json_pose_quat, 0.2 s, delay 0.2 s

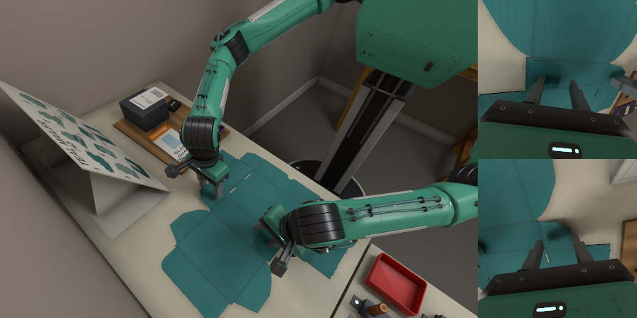R 690 -233 32, 0 10 -99, -4 -99 -10, 54. L 699 -37 29, 0 -43 -90, -3 -90 43, 46. Base. Camera 956 38 626, -53 -36 -77, -63 78 6
{"right": {"position": [0.690, -0.233, 0.032], "rotation": [0.051, -0.998, 0.021, -0.001], "gripper": 0.054}, "left": {"position": [0.699, -0.037, 0.029], "rotation": [0.218, 0.976, -0.017, 0.002], "gripper": 0.046}, "base": [0.000, 0.000, 0.000]}

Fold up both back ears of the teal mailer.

{"right": {"position": [0.691, -0.194, 0.067], "rotation": [0.130, -0.991, 0.015, -0.002], "gripper": 0.050}, "left": {"position": [0.697, -0.040, 0.022], "rotation": [0.225, 0.974, -0.016, -0.004]}}
